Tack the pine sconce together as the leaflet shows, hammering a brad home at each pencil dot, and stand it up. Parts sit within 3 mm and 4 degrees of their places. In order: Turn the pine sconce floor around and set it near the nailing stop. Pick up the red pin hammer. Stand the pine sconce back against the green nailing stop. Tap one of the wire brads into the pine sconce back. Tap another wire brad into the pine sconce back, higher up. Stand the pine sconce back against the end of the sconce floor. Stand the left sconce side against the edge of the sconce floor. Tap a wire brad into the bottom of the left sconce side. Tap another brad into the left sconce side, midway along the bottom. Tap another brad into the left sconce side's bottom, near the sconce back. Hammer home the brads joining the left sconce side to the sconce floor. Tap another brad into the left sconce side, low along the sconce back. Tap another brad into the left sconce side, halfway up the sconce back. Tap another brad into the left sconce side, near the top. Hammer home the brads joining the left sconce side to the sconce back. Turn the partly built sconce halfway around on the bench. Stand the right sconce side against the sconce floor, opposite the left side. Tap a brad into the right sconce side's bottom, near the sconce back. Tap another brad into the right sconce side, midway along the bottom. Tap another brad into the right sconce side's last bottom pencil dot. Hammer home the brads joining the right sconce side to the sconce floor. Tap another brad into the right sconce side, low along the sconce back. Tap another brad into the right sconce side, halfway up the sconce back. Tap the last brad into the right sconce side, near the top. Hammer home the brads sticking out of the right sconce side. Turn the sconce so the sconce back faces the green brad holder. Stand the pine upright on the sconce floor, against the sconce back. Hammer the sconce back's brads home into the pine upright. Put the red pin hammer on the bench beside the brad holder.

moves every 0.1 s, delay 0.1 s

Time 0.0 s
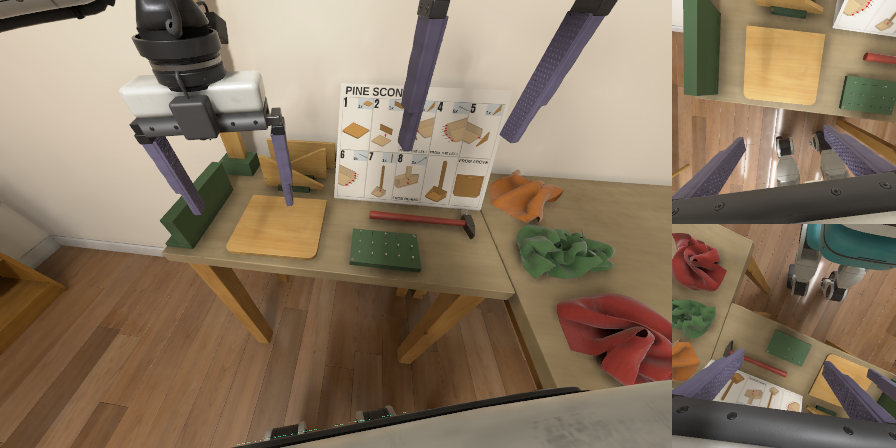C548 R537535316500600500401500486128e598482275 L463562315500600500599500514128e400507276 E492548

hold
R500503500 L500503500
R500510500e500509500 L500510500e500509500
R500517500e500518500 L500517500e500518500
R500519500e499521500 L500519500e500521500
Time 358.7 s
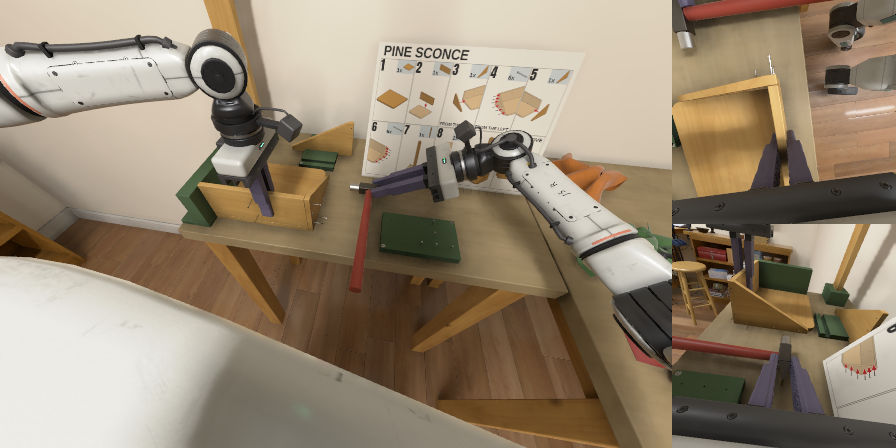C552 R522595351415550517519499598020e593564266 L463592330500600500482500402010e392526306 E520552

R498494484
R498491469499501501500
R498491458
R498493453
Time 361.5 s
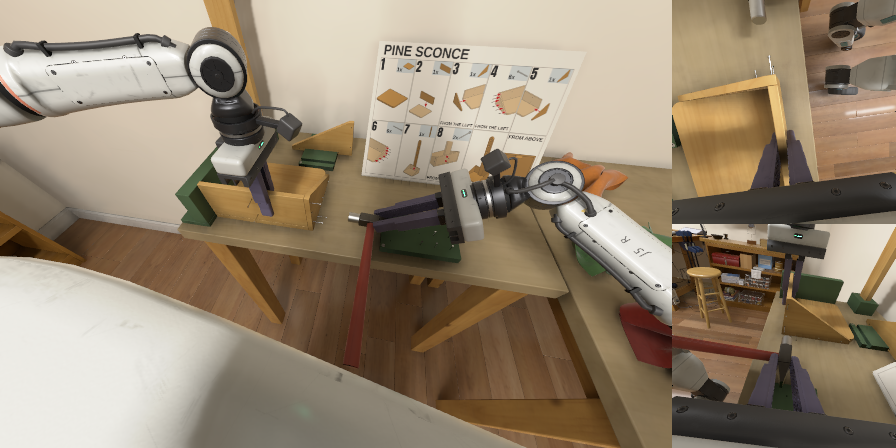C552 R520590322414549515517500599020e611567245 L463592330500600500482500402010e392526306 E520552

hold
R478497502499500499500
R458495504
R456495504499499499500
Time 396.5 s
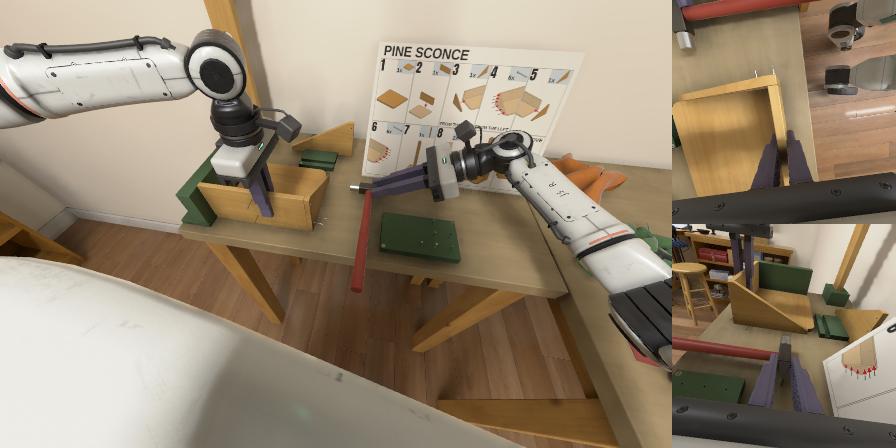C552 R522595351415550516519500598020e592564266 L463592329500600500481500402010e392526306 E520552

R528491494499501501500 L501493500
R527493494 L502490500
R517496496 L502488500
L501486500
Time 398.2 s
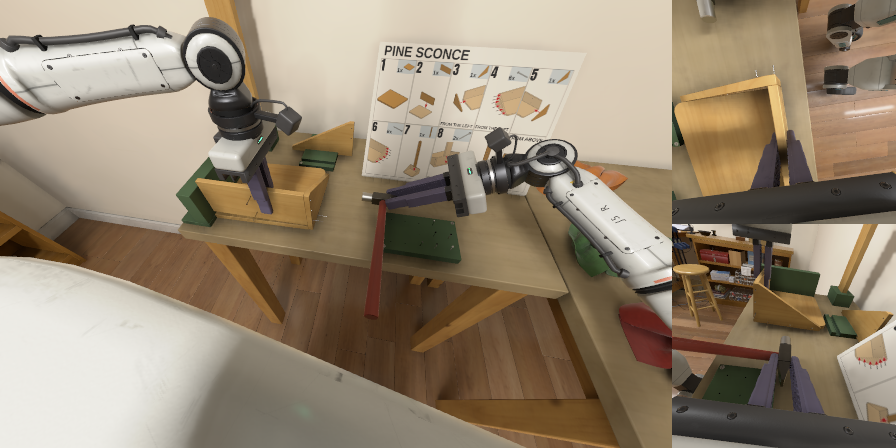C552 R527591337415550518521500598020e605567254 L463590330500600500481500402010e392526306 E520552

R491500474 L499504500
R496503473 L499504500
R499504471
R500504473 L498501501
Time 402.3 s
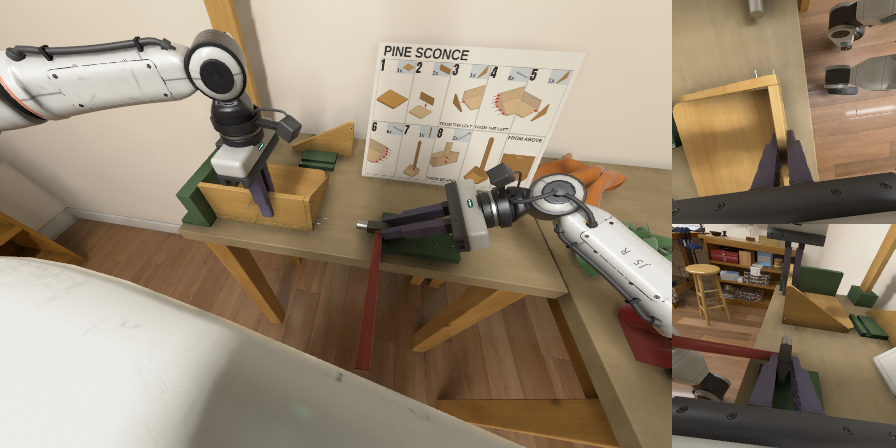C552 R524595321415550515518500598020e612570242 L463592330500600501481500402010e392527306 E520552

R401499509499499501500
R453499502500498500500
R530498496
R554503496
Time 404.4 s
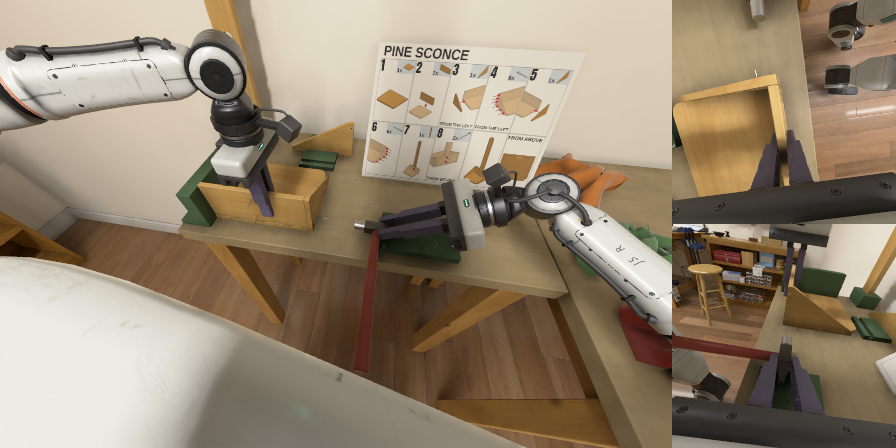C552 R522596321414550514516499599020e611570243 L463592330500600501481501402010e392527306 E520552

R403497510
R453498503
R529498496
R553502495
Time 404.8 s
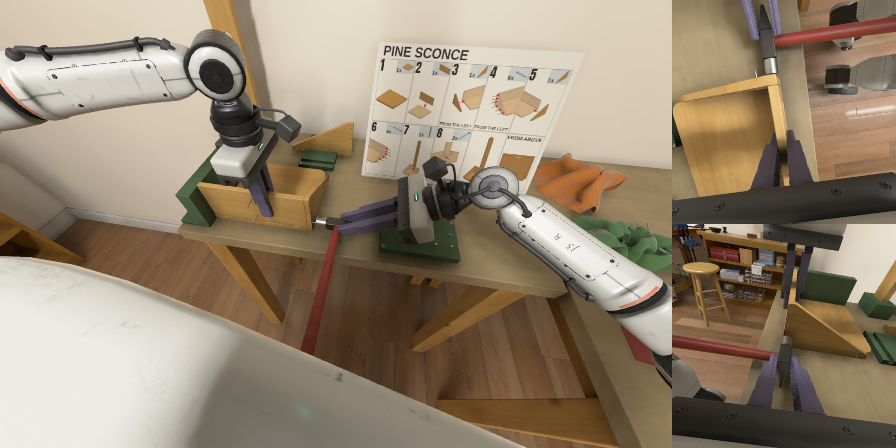C552 R502595323415551514516499599021e603571253 L463592330500600501481501402010e391527306 E520552

R553499495
R530499497
hold
R500499500
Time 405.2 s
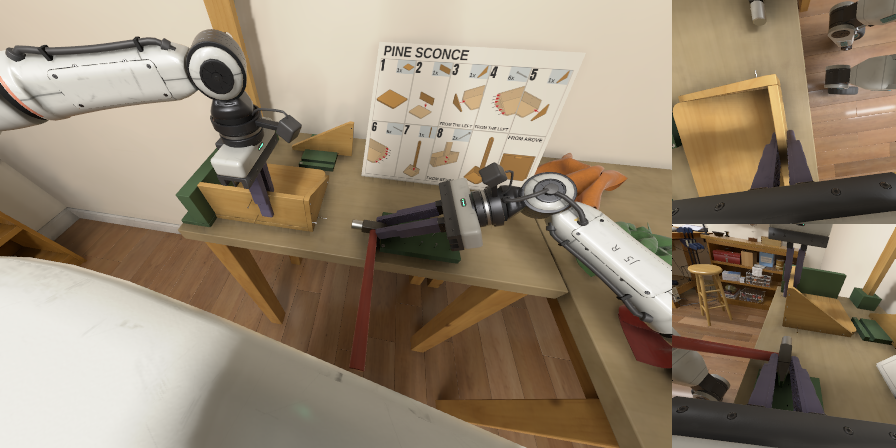C552 R522595321414549514516499599020e611570244 L463592330500600501481501402010e391527306 E520552

hold
R491499501
R444499506
R408498508
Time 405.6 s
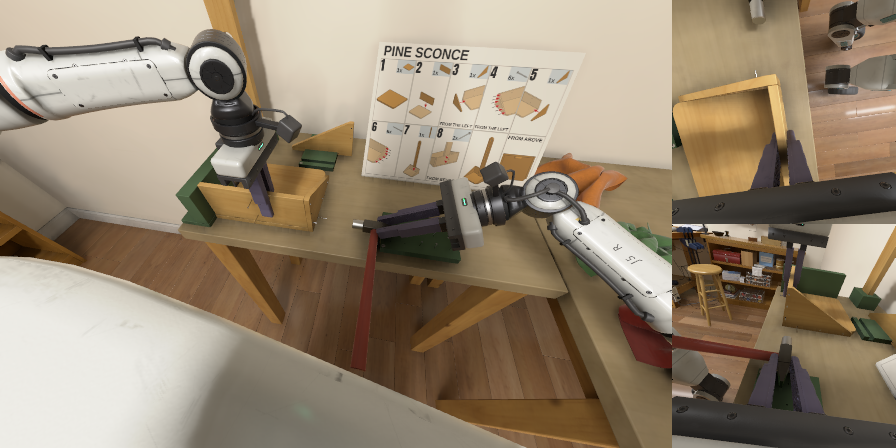C552 R520595321414550514516499599020e610570244 L463592330500600501481501402010e391527306 E520552

R458498502
R500499500499500500500 L500499500500500500500
L500499500
R499500500
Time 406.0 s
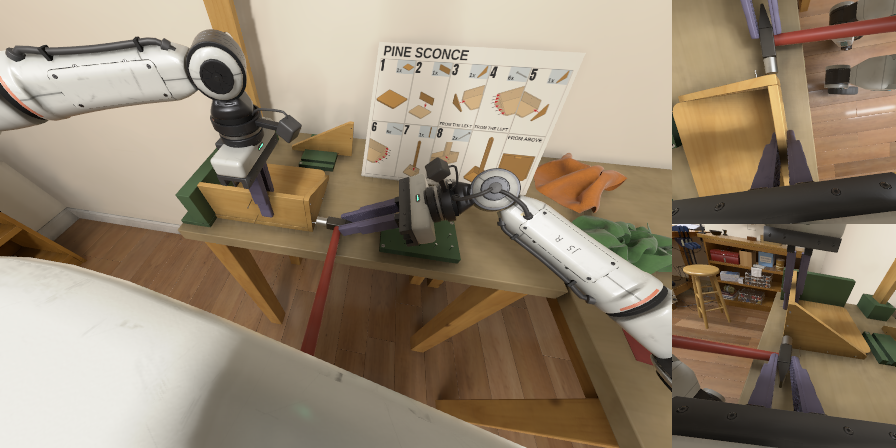C552 R502595323415551514516500599021e602571253 L463592330500600501481501402010e392527306 E520552

hold
hold
R505500499
R537499496499501501500 L498500500
R566498493500501502500 L497501500
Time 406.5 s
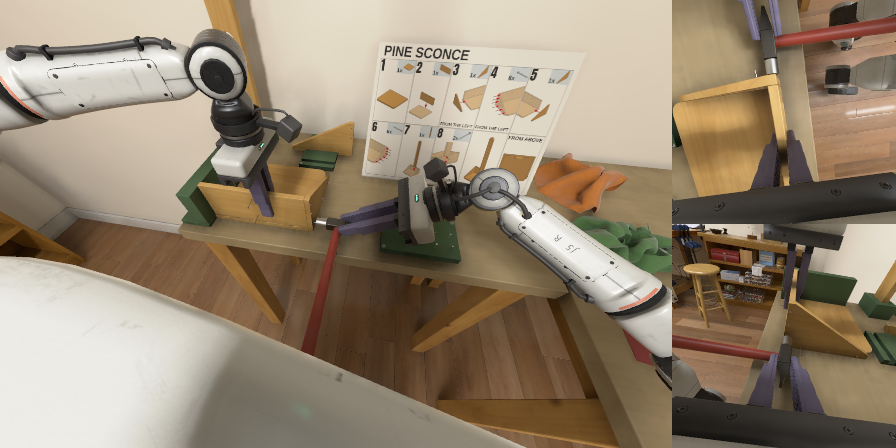C552 R503596323415551514516500599020e603571253 L463592330500600501481501402010e392527306 E520552

R550498494500500502500
R516499498
hold
hold
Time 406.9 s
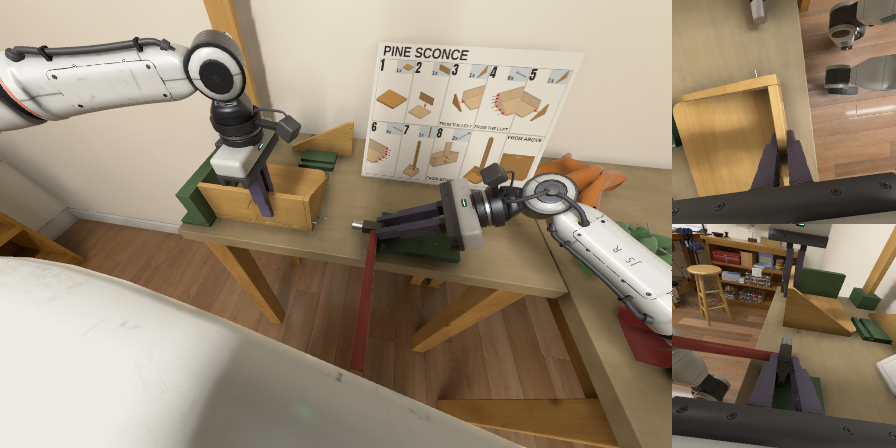C552 R521595321414549515517500599020e611570244 L463592330500600501481501402010e392527306 E520552

R445498505
R404497509
R454497503
R500499500499500500500 L500499500
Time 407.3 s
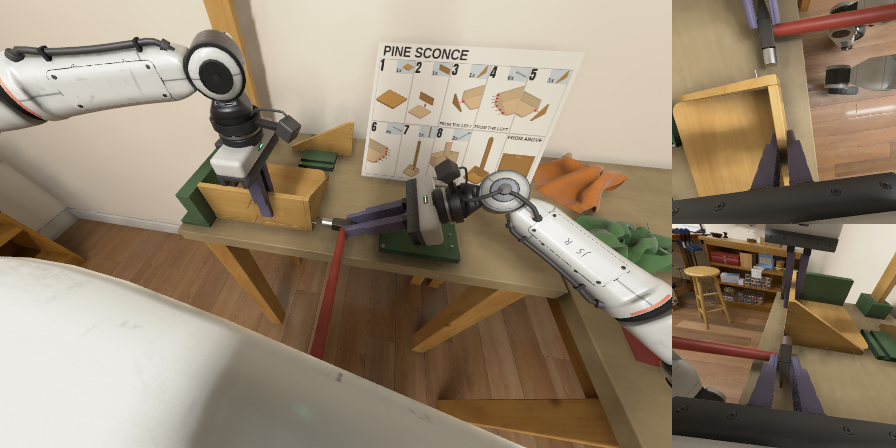C552 R501595323415551514517500599021e602571253 L463592330500600501481501402010e392527306 E520552

hold
L500499500501500500500
hold
hold
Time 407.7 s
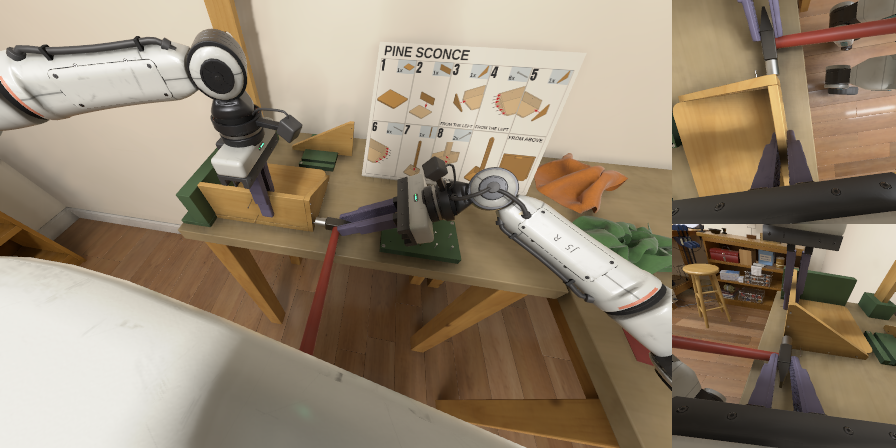C552 R502595323415551514516500599020e603571253 L463592330500600501481501402010e392527306 E520552

R505499499 L499499500500500500500
R537499496500500502500 L498500500
R566498493 L497501500499500500500
R550497495500500502500
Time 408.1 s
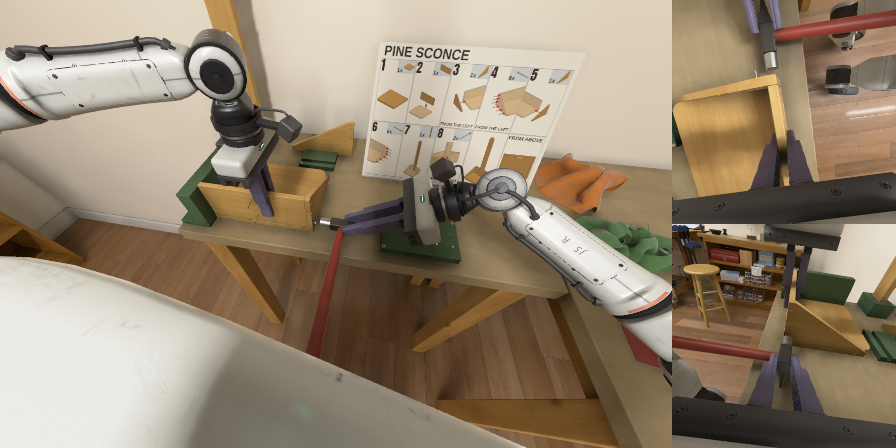C552 R508595322415551514517500599020e606571250 L464592329500600501481501402010e392527306 E520552

R517499498
R501500500
hold
R491499501
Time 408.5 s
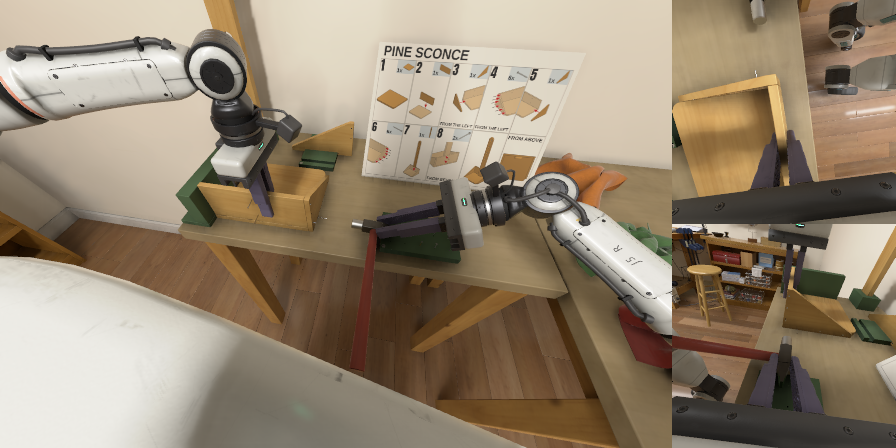C552 R521595321414549515517499599020e611570244 L463592330500600500481500402010e392527306 E520552

R445500506
R410501509
R458500503
R500499500499500500500 L500499500500500500500
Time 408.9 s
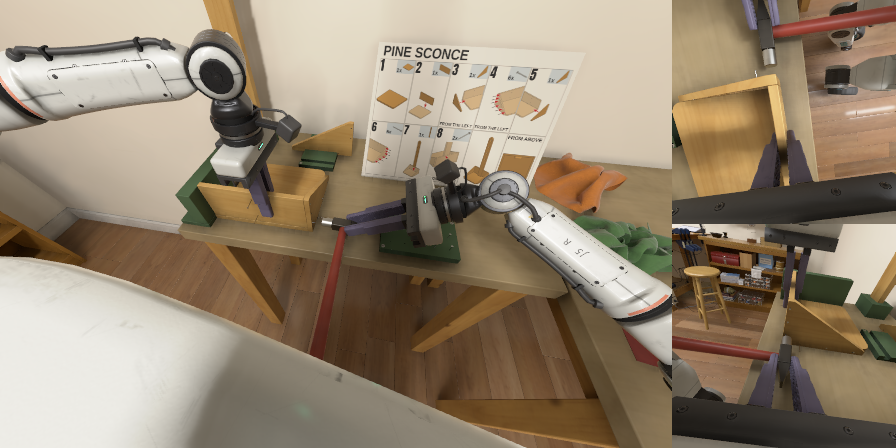C552 R501596323415550514516500599021e602572253 L463592330500600500482500402010e392527306 E520552

L500499500
hold
R499500500
hold
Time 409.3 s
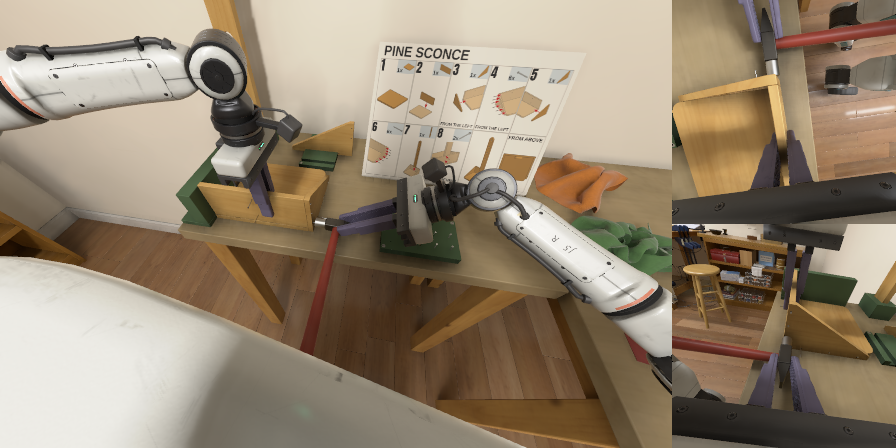C552 R501596323415551514516500599020e602572253 L463592330500600501482500402010e392527306 E520552

hold
R523499498 L499500500
R560498494500500501500 L498501500
R561498494500500502500 L497501500
R528499496
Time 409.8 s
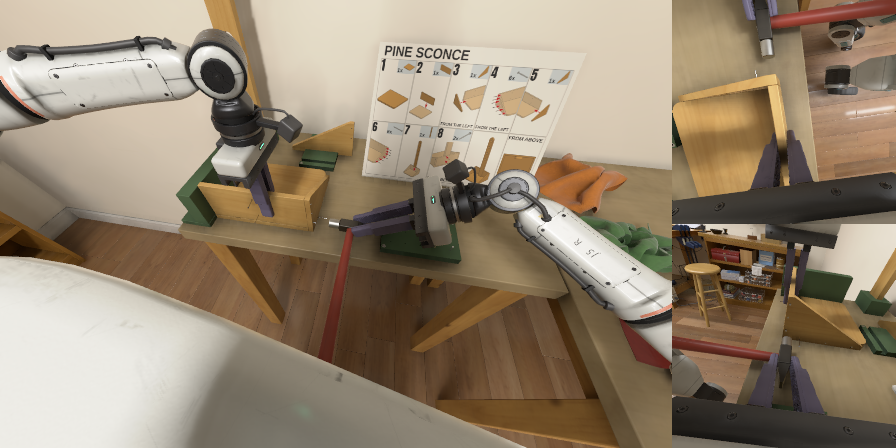C552 R514595322415550514516499599020e608571247 L463592330500600501482500402010e392527306 E520552

hold
R499500500
hold
R466499503
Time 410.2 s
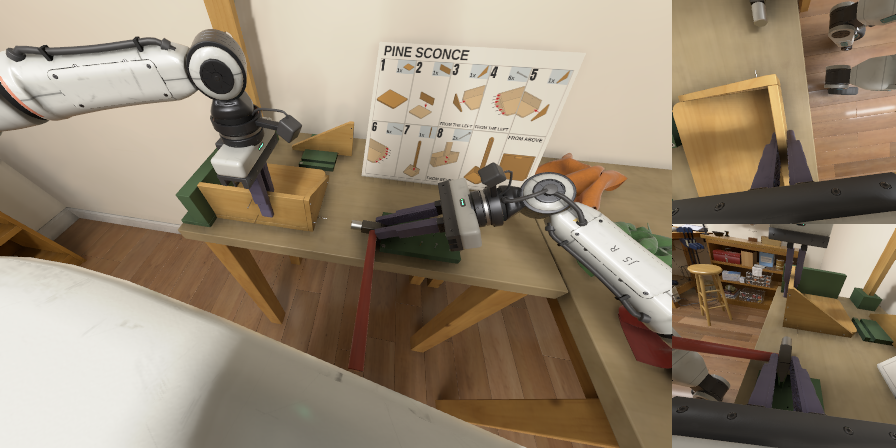C552 R521595321414550514516499599020e610571244 L463592330500600501482501402010e392527306 E520552

R414498508
R432498506499499500500
R507498498
R495502499499499501500 L500499500
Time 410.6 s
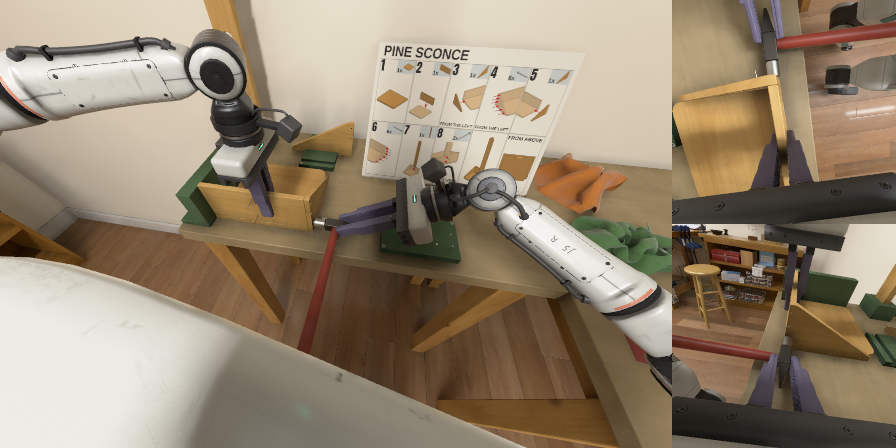C552 R502595323415551514516499599020e603571253 L464592330500600501482501402010e392527306 E520552

hold
L499499500501500500500
hold
L499499500500500500500
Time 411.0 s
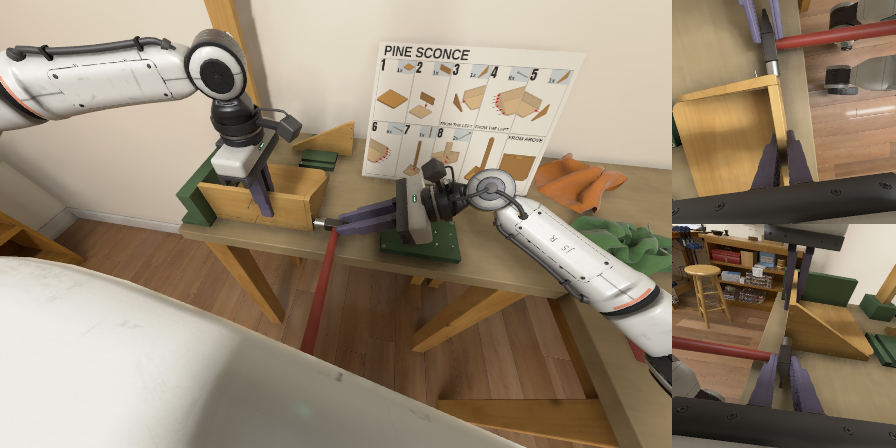C552 R501596323415550513515500599020e602572253 L463592330500600501482501402010e392527306 E520552

R513499498
R548498495 L498500500499500500500
R565497493 L497501500
R540498495499500501500
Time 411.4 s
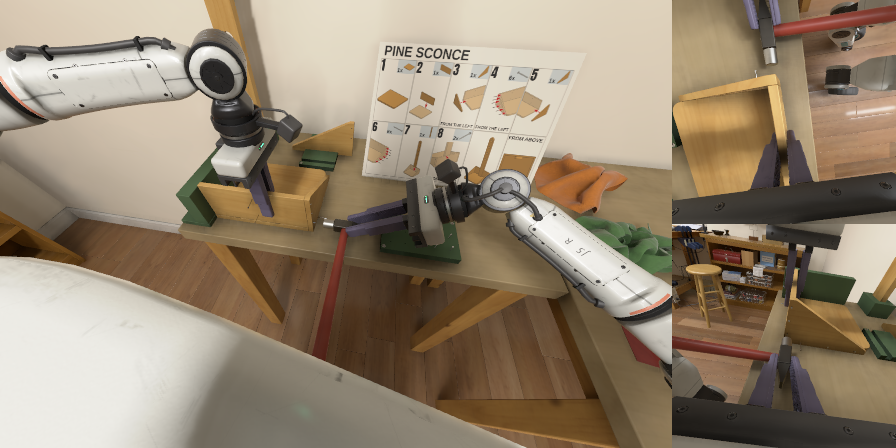C552 R510595322415551514516500599020e606571249 L464592330500600500482500402010e392527306 E520552

R510499499
hold
hold
R445499506
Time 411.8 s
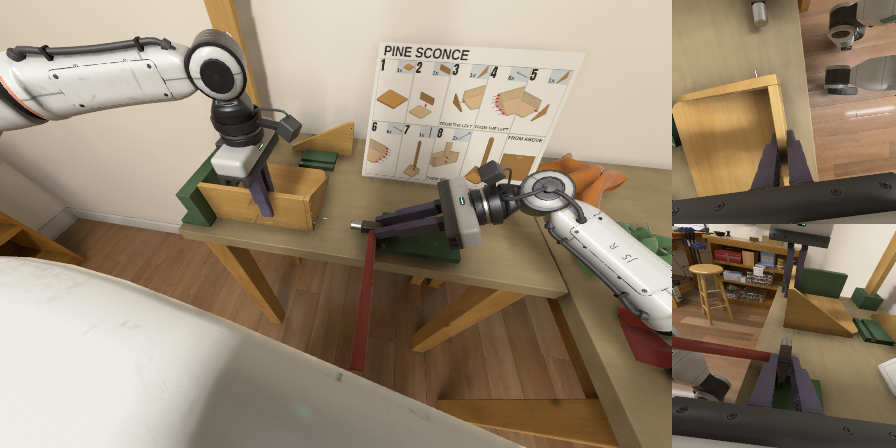C552 R520595321415550513516500599020e610570245 L463592330500600500482500402010e392527306 E520552

R404497509499501501500
R454496503
R500499500499500500500 L500499500500500500500
hold
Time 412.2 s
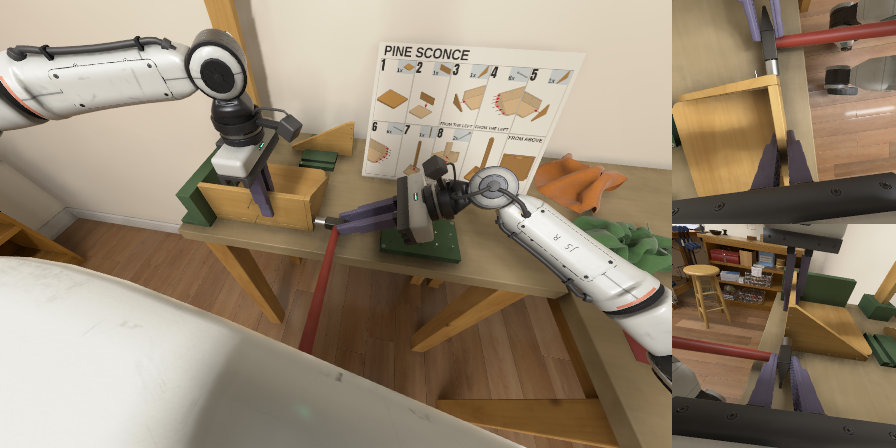C552 R502595323415551514516500599021e602571253 L463592330500600500482500402010e392527306 E520552

hold
hold
hold
R505500499
R537499497500500502500 L498500500
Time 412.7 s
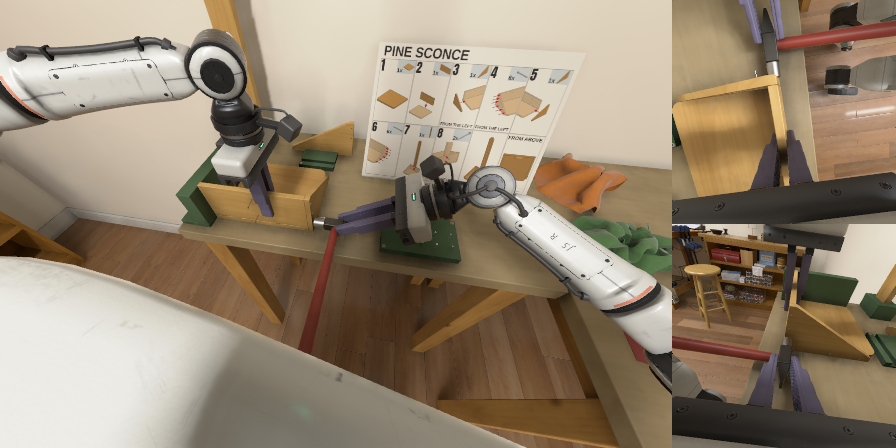C552 R501595323415551513516501599020e602571254 L463592330500600500482500402010e392527306 E520552

R566498494 L497501500
R551498495500501502500
R517499498
hold
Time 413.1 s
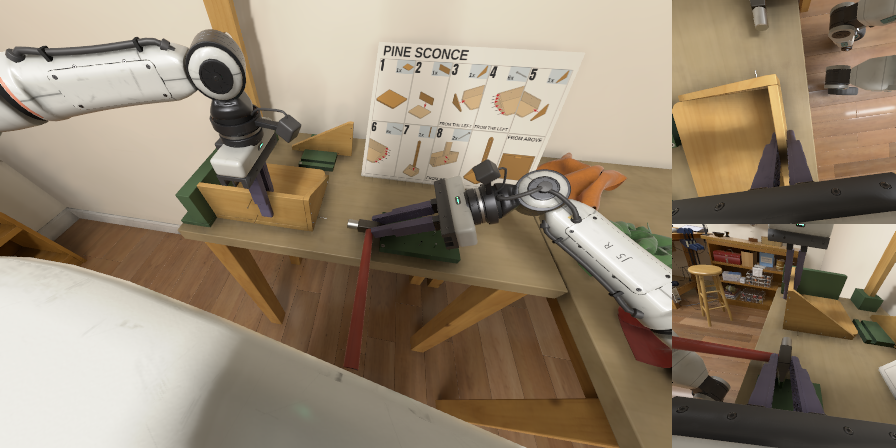C552 R519595321414549514516500599020e610571245 L463592330500600501482501402010e391527306 E520552

hold
R447500505499499500500
R406499509
R455498503
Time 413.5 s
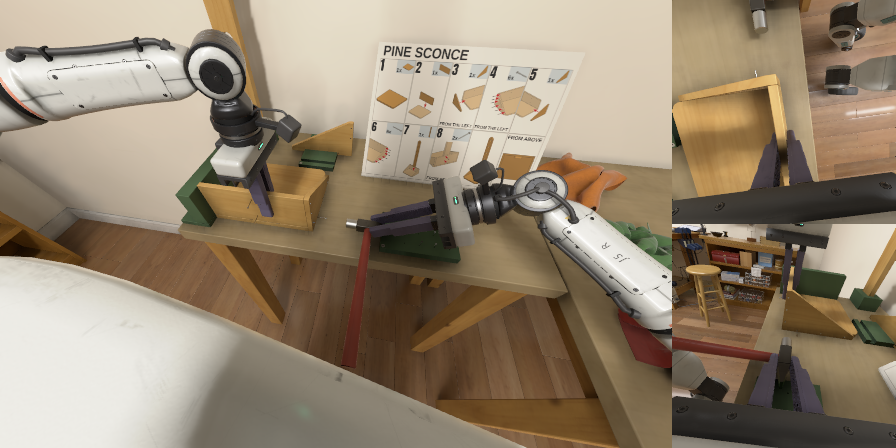C552 R511595322414549514516500599020e606572249 L463592330500600501482501402010e391527306 E520552

R500499500499500500500 L500499500500500500500
L500499500
hold
hold
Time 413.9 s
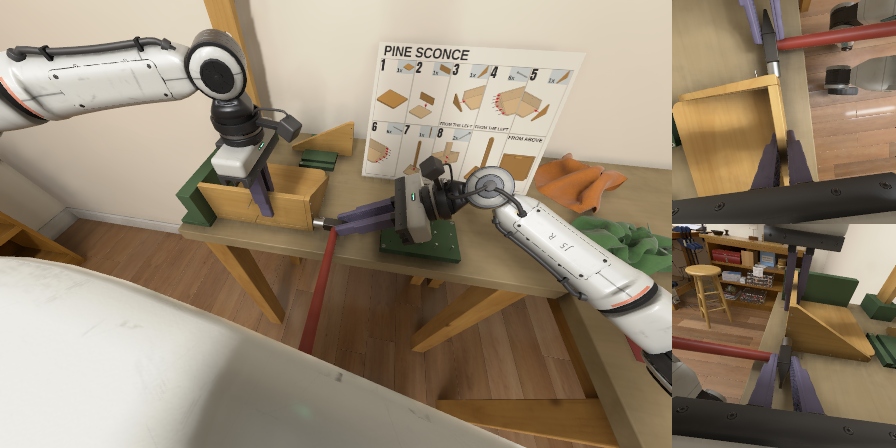C552 R500595323415551513515501599020e601572254 L463592330500600501482501402010e392527306 E520552

hold
R505500499
R537499497500500501500 L498500500
R567497494500501502500 L497501500
R551497495 L497501500500501500500
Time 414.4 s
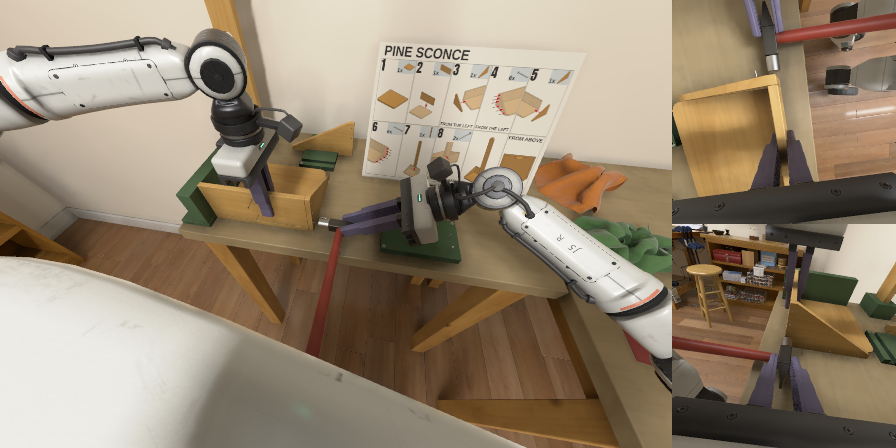C552 R507595322415551513515500599020e605571251 L464592330500600501482501402010e392527306 E520552

R517499498
hold
hold
R448499505
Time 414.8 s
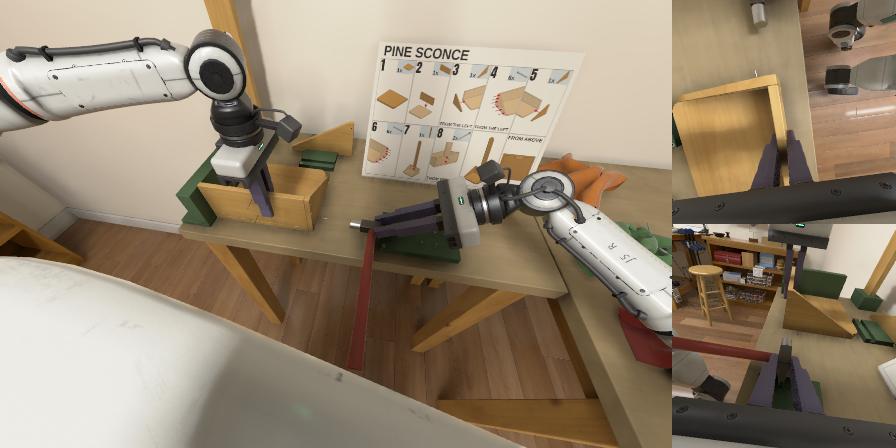C552 R520595321414550514516500599020e610571245 L463592330500600501482501402010e392527306 E520552

R408499509
R454498503
R529498497500500501500
R552502495 L498501500
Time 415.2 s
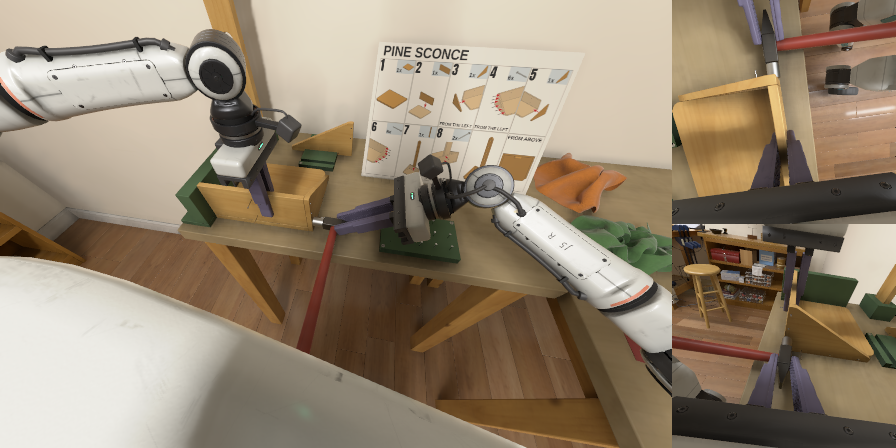C552 R500594323415550513516500599021e601571254 L463592330500600501482501402010e391527306 E520552

R552498495
R530499497
R510499500
hold
